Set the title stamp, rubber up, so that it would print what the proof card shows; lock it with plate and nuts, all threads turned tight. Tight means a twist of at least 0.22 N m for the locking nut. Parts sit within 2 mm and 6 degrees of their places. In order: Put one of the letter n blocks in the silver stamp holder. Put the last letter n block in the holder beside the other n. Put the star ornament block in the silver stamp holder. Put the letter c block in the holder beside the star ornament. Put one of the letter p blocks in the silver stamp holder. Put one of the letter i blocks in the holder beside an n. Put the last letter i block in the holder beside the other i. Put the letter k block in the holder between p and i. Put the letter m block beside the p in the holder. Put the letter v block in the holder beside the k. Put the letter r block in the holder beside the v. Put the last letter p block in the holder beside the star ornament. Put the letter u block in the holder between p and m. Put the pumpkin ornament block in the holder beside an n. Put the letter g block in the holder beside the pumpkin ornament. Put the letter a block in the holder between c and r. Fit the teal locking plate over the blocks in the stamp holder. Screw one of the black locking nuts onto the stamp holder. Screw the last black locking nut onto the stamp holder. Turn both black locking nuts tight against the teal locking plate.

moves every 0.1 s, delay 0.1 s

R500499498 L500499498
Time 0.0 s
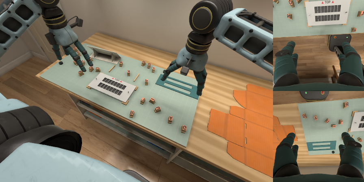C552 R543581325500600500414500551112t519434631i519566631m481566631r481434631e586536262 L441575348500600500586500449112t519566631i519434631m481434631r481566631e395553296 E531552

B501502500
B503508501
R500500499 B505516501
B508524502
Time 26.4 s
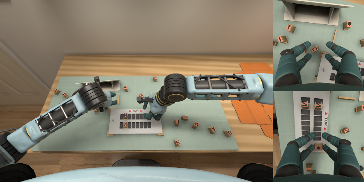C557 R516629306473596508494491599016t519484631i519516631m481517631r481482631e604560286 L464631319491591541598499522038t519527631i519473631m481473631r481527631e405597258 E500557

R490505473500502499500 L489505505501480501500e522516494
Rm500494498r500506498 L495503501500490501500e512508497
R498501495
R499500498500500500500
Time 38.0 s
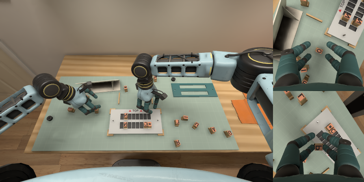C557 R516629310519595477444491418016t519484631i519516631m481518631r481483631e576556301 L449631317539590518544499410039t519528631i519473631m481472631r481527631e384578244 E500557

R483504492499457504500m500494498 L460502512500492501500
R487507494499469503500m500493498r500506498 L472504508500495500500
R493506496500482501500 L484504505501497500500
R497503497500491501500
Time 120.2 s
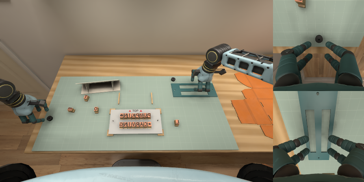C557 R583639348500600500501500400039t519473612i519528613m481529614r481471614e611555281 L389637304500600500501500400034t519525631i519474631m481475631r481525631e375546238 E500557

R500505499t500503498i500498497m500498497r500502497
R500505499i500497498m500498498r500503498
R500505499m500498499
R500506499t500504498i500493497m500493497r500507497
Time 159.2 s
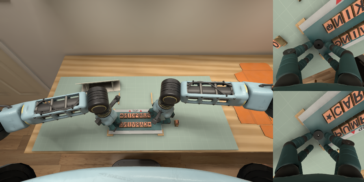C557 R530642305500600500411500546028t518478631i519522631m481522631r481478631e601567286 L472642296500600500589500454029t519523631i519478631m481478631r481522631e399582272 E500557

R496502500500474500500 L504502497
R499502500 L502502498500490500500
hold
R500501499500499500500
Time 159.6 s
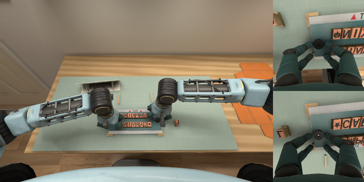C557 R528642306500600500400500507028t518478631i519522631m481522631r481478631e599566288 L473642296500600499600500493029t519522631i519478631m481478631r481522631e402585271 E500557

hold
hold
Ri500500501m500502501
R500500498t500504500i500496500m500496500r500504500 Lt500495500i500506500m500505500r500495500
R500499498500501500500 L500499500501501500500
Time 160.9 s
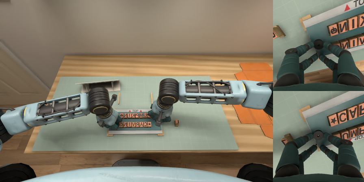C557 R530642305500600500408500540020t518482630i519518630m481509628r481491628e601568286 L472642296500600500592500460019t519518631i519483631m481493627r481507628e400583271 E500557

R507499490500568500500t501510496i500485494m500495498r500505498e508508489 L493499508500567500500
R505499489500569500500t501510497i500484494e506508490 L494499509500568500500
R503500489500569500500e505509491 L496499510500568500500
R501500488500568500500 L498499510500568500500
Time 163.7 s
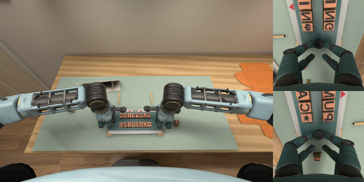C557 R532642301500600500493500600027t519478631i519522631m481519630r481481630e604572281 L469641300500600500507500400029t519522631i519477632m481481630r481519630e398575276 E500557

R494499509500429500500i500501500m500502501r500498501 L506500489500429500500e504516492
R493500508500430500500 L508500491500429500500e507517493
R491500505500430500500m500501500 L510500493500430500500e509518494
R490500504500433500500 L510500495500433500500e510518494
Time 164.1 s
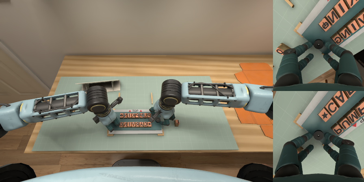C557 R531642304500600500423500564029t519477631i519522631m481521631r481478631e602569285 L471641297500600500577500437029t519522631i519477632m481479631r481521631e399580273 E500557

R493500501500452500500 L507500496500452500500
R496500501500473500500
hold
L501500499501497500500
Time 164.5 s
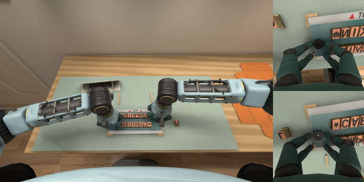C557 R528642305500600500400500508029t519477631i519523631m481522631r481478631e599566288 L473641296500600500600500492029t519522631i519477632m481479631r481522631e401585271 E500557

R500499499
hold
hold
R500499499500501500500t500505500i500495500m500495500r500505500 L500499499500501500500t500494500i500506499m500504500r500495500
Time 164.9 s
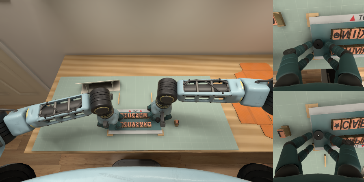C557 R528642306500600500400500506029t519477631i519523631m481522631r481478631e599566288 L474642296500600500600500495029t519522631i519477632m481479631r481522631e401585271 E500557

R500499499500502501500 L500499499500502501500
R500500499500503501500i500495500r500505500 L499499499500503501500i500506499m500504500
R501500499501506500500t499500500i500495500m500495500r500505500 L499500499500506500500t500499500i500501500m500504500r500495500
R503500498501515500500t500503499i500496499m500497499r500504499 L497500499500515500500t500498499m500502500r500499500
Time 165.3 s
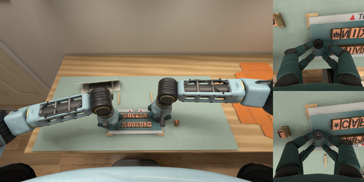C557 R528642306500600500400500508022t519481631i519519631m481518631r481483631e599566287 L473641296500600500600500492022t519518632i519480631m481482631r481517631e401585271 E500557

R504500498500526500500t500507498i500490497m500491497r500509497e503501497 L496500500500526500500t500494498i500508497m500505498r500495498
R507500496500542500500t500511496i500485494m500487494r500513494 L494500501500542500500t500490497i500514495m500510496r500490496
R508500495500555500500t500511496i500484493m500488494r500512494 L492499503499555500500t499487495i500518493m500514494r500486494
R508500493500563500500t500512496i500483493m500491496r500509496 L491499505499563500500
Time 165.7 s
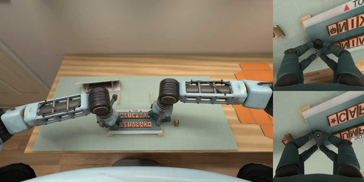C557 R529642305500600500406500533020t518482631i519518631m481510629r481490629e601567286 L472642296500600500594500467020t519517631i519481631m481487629r481513630e400583271 E500557

R507499491500566500500 L492499507500566500500i500518494e494482509
R506499490500568500500 L493499509500568500500m500504499r500495498e496482510
R504499489500568500500 L495499510500568500500e498483511
R502500488500569500500 L497499511500568500500
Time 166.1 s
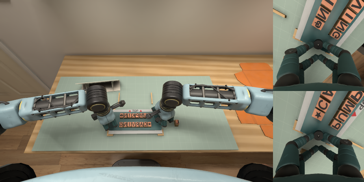C557 R532642302500600500461500592019t518483630i519518631m481507627r481494627e603571282 L470642298500600500538500408019t518517631i519482631m481493627r481506627e398578274 E500557

R500499488500568500500e503511491 L499499511500568500500
R498499488500568501500e501511492 L502499511500568500500
R496500489500568501500e499512493 L504499510500568500500
R494499490500569501500e497514493 L506499509500568500500
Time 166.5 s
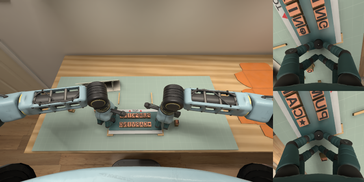C557 R532642299500600500529500596019t518483630i519518631m481506627r481494627e605574279 L469642302500600500471500404019t518517631i519482631m481493627r481506627e398573277 E500557

R493499491499569500500e494516493 L508499508500568500500
R491499493499568500500e492517494 L509499506500568500500
R491499495500564500500e491517494 L510499504500565500500
R493499496500546500500e494512496 L508499503500547500500
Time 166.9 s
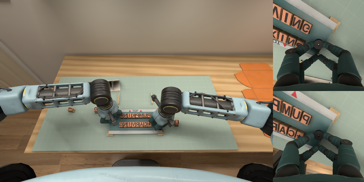C557 R530642297500600500588500547019t518483630i519518631m481506627r481494627e603579277 L472642304500600500412500452019t518517631i519482631m481493627r481506627e401570282 E500557

R496500497500526500500t500510497i499482493m500495498 L505499501500526500500
hold
L501499500
R500499499
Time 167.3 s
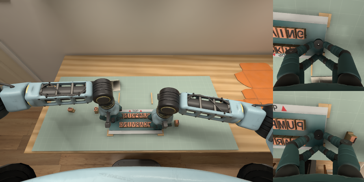C557 R528642296500600500600500508019t518483631i519518631m481507627r481494627e601583276 L473642305500600500400500492019t518517631i519482631m481493627r481506627e402569284 E500557

hold
R501499499501495500500t500505498i499491497m500497499r500503499 L500499500500495500500t500494498i500509497m500502499r500498499
R502499499501487500500t500501500i500501500m500500499r500500499 L499498500500487500500t500500501i500500499m500499500r500499500
R504498500500472500500t500498500i500502500m500502500r500498500 L496498499500472500500t500502500i500498500m500498500r500502500
R507498501500454500500t500496500i500504500m500504500r500496500 L493498497500454500500t500504500i500496500m500496500r500504500
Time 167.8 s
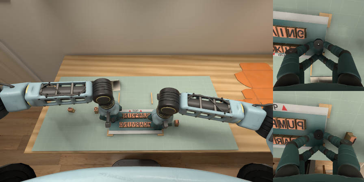C557 R528642296500600500599500512020t518482631i519519631m481507627r481494627e602582276 L473642305499600500401499488020t519518631i519482631m481493628r481506627e402569284 E500557

R509499504500441500500t500496500m500504501r500496501 L492499494500440500500t500504499i500496500m500496500r500505500
R509499506500433500500e507481508 L492499492501433500500
R508500507500431500500t500499500i500500499m500508502r500492502e506481509 L493500491501430500500t500501500i500499500m500493502r500507502
R506500509500430500500i500499500m500509502r500490502e504482509 L494500490501429500500m500492503r500509503e493508489
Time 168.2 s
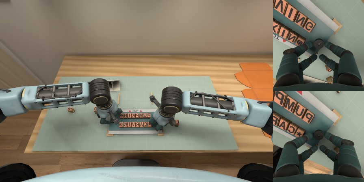C557 R530642297500600500575500566028t518478631i519522631m481511628r481490628e604578277 L471641304500600500425500434029t518523631i519478631m481489628r481510627e400571280 E500557

R504499510500429500500i500499500m500509502r500490502e501485509 L496500489500429500500t500499500m500492503r500509503
R502499511500429500500i500500501m500506502r500493502e499486510 L498499488500429500500m500494502r500507502
R499499510500429500500e497487511 L500500488500430500500m500496501
R497499510501429500500m500503501e495487512 L503500488500430500500r500503501
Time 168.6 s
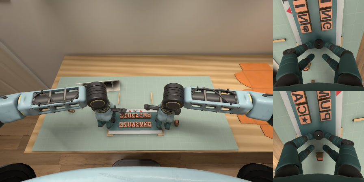C557 R532642301500600500504500600027t518478631i519522631m481520630r481480630e605573280 L469641301500600500497500400029t518522631i519478631m481481631r481519630e398574276 E500557

R495499509501429500500 L505500489501429500500m500498500
R494499508500429500500r500499500 L507500490501429500500
R492500506500430500500 L509500492500429500500
R490501504500430500500i500500499 L510500493500429500500
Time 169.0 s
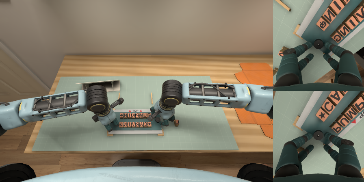C557 R531641304500600500430500571028t518478631i519522632m481522631r481479631e603568284 L471641297500600500570500429028t518522631i519478631m481478631r481522631e398579273 E500557

R491501503500442500500e490491511 L508500495500442501500e509514496
R494500501501463500500 L506500497500463501500
hold
hold
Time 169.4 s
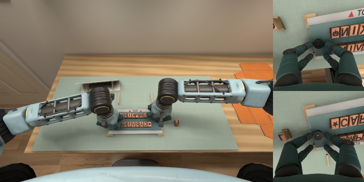C557 R528642305500600500401500511028t518478631i519522631m481522631r481478631e600566288 L473641296500600500599500489028t518522631i519478631m481478631r481522631e401585271 E500557

hold
hold
R500500500t500505500i500496500m500496500r500504500 L499500499501501499500t500495500i500505500m500504500r500494500
R501500500499501500500 L499500499501502499500
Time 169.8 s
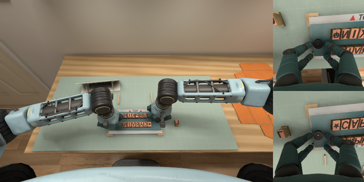C557 R528642305500600500400500506028t518478631i519522631m481522631r481478631e599566288 L474642296499600500600500494028t518522631i519478631m481478631r481522631e402585271 E500557

R501499500499503500500m500496500r500504500 L499500498501503499500t500495500i500505500m500504500
R502499499500507500500t500499500i500496500m500496500r500504500 L499500499500506500500t500501500i500501500m500504500r500496500
R503499499500515500500i500501500m500496500r500504500 L497500499500515500500t500501500m500504501r500497500
R504500498500526500500t500501500i500499500m500500501r500500501 L495500500500526500500t500497499i500505498m500502499r500496498
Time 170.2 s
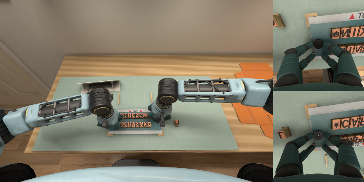C557 R528642305500600500401500511023t518480631i519519631m481517631r481483631e600566288 L473642296500600500599500489023t519519631i519480632m481483631r481516631e401585271 E500557

R506500497500541500500t500506498i500493498m500495498r500505498 L494500501500542500500t500492497i500511496m500507497r500491496
R508500495500555500500t500510497i500486496m500489496r500511496 L492500504500554500500t500488496i500517494m500513494r500486494
R508500493500563500500t500512496i500483494m500486494r500514494e508508490 L492499506500563500500t500488496i500517494m500513495r500487495e493483508
R508499492500566500500e508508490 L492499507500567500500m500509496e494482509
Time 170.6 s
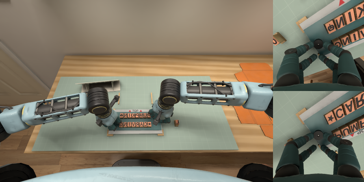C557 R530642305500600500417500556020t518482631i519518631m481511629r481489629e601568285 L471642296500600500583500444019t519517630i519482631m481491628r481506627e399582272 E500557

R506499490500568499500t500512496i500484494m500493497r500507497e507508490 L494499508500568500500i500517494m500505498r500495498e496483510
R505499489500568500500m500495498r500505498e506510489 L496499510500568500500e499485510
R502499489500568500500e504511490 L498499510500568500500e501486510
R501499488500568500500e503512490 L500499510500568500500e502487511
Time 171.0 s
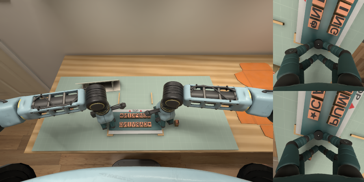C557 R532642302500600500480500598019t518483631i519518631m481506627r481494627e604571282 L469642299500600500520500402019t519517631i519482631m481492627r481505627e398576275 E500557

R498499489500568500500e500513492 L502499510501568500500
R497499489500569500500e499514492 L504499510500568500500
R494499490500569500500e497515493 L506499509500569500500
R493500491500568500500e495516493 L508499507500569500500
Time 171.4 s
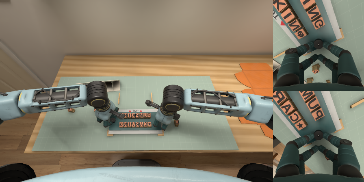C557 R532642298500600500555500583019t518483631i519518631m481506627r481494627e605575279 L470642303500600500445500417019t519517631i519482631m481492627r481505627e399572278 E500557

R491500493500568500500e493517494 L510499505500568500500
R491499495500565500500e492517494 L510499503500565500500
R494499496500547500500e494512496 L507499502500546500500
L504499501500526500500
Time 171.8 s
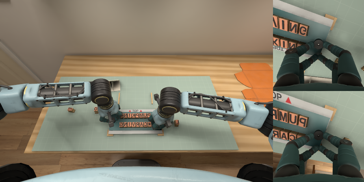C557 R529642296500600500597500522019t518483631i519518631m481506627r481494627e602581276 L473642305500600500402500478019t519517631i519482631m481492627r481505627e401569283 E500557

hold
R500499498500503500500
hold
hold
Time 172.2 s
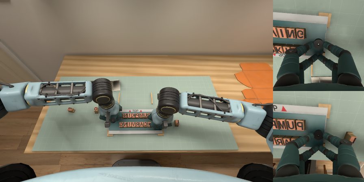C557 R528642296500600500600500508019t518483631i519518631m481506627r481494627e602582276 L473642305500600500400500493019t519517631i519482631m481492627r481505627e402568284 E500557

hold
R502499499500491500500t500506498i500491497m500498499r500502499 L499498499501491500500t500494498i500509497m500503499r500498499
R504498499500480500500t500499500i500499500m500499500r500499500 L497498498501480500500t500501500i500501500m500499500r500499500
R506498501500462500500t500498500i500502500m500502500r500498500 L495498497500462500500t500502500i500498500m500498500r500502500
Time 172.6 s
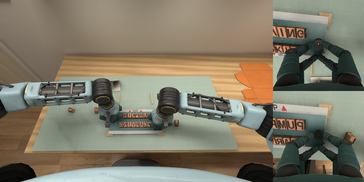C557 R528642296500600499600500510019t518483631i519518631m481506627r481494627e602582276 L473642305500600500400500491019t519517631i519482631m481492628r481505627e402568284 E500557

R508498502500447501500t500496500i500504500m500504500r500496500 L493498496500447500500t500504500i500496500m500496500r500504500
R509499505501436501500t500497500i500504500m500505500r500496500e508482506 L492499493500436500500t500503500i500496500m500496500r500505500
R508500506500431501500e507481507 L491500492500431500500i500497500
R507500508500430500500i500501500m500508502r500492502e504482509 L493500490500430500500t500500499m500494502r500509502
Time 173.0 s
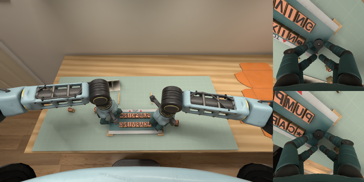C557 R531642297500600500575500566027t518478631i519522631m481510627r481490627e604578277 L471641304500600500425500434028t519522631i519478632m481488628r481509628e400571281 E500557

R505499509500430500500m500509503r500491503e502484509 L495500489500430500500t500499500m500493502r500510502
R503499510500429500500m500509503r500491503e500486510 L497500488500429500500t500500501m500493502r500510502
R501499510500429500500r500494502e498487510 L499500488500429500500t500500501m500494502r500507502
R498499510500429500500m500504501r500496501e495488511 L502499488500429500500t500501500
